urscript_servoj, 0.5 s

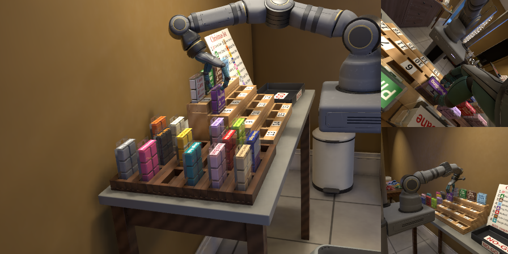R joints 14 68 61 51 -34 113 -145, 488 92 970, 1 2 -100, -100 5 -1, 29, tips 13 19 104, 18 60 105, 3 61 105. Torso joints 573. Base. Camera 134 1269 1259, 34 -88 -32, -94 -33 -10
servoj([0.2466, 1.1898, 1.0642, 0.8952, -0.5918, 1.9804, -2.5347])
rq_move(165)
set_thumb([0.013, 0.019, 0.104])
set_index([0.018, 0.060, 0.105])
set_middle([0.003, 0.061, 0.105])
set_torso([0.573])
set_base([0.000, 0.000, 0.0000])

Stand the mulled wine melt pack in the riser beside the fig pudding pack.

servoj([0.2585, 0.8927, 0.8697, 1.1385, -0.2882, 1.9080, -2.5509])
rq_move(152)
set_thumb([0.013, 0.017, 0.104])
set_index([0.018, 0.062, 0.105])
set_middle([0.003, 0.062, 0.105])
set_torso([0.572])
